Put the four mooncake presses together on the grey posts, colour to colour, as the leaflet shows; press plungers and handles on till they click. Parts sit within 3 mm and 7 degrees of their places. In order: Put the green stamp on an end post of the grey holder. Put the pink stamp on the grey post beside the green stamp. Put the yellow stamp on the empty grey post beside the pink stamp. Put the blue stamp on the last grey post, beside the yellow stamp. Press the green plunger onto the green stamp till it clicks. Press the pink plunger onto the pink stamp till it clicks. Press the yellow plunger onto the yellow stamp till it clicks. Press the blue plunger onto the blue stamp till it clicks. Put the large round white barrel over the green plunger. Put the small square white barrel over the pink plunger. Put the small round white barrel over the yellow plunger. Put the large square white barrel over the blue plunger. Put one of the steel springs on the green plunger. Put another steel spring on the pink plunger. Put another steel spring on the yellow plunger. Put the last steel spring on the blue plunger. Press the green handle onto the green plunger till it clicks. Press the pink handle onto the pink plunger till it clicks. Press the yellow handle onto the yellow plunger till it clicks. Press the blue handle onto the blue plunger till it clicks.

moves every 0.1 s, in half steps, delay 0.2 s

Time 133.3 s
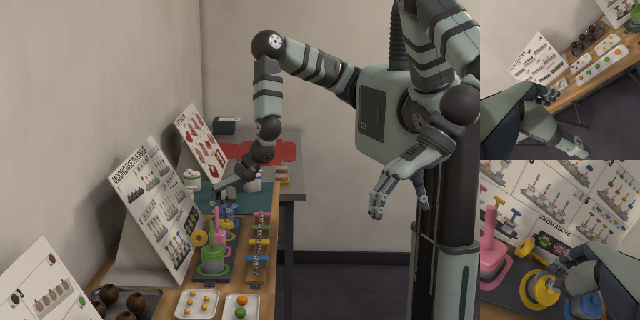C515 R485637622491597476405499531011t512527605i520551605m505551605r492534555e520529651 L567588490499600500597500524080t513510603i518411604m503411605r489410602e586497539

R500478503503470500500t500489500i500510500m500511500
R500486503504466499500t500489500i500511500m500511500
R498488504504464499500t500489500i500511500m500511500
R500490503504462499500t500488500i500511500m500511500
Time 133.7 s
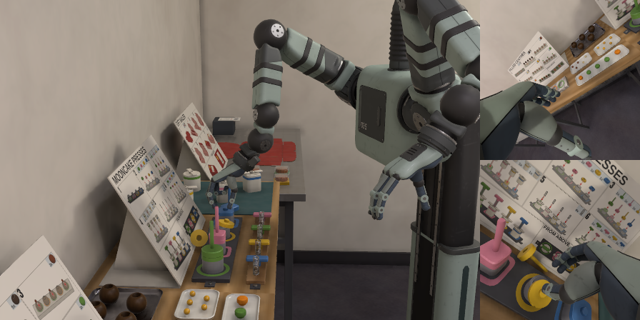C515 R485632623496597477401499511034t512516605i520563605m505563605r492534555e521523658 L567587490499600500597500524080t513510603i518411604m503411605r489410602e586497539

R501492502503462500500t500488500i500511500m500511500
R501492502503462500500i500508500m500508500
R501492502504462502500
R500492503504462502500
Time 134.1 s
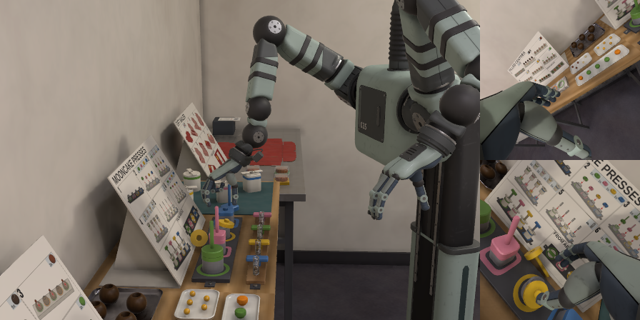C515 R485630623502598480401499484061t512503605i520576605m505576605r492534555e521522667 L567588490499600500597500524080t513510603i518411604m503411605r489410602e586497539

R501494502504462502500
R500494503504462502500
R501496502504462502500
R501498502504462502500
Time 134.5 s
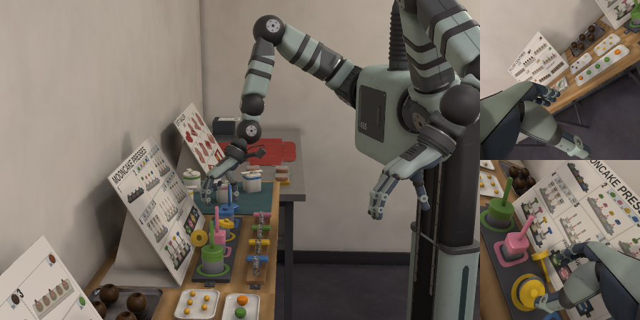C515 R485629623506599485411499455064t512501605i520578605m505578605r492534555e521522674 L567587490499600500597500524080t513510603i518411604m503411605r489410602e586497539

R501498502504462502500
R501498502504462502500
R501500502503462503500
R501502502503462503500
